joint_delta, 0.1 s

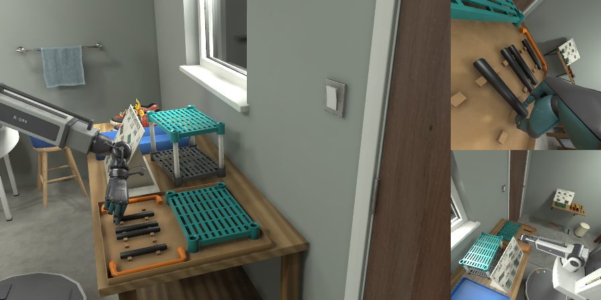R joints 12 65 62 -42 -73 80, 498 -220 20, -31 -4 -95, 13 -99 -1, 7, tips 15 29 122, 15 66 123, 6 36 87, -8 31 78, -18 32 70. Torso joints 702. Base. Camera 618 -1507 738, 19 91 -36, 98 -21 -2

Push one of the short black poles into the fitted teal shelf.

R500497502500502502500t500501500i499500500m501500499r500500499l500500500
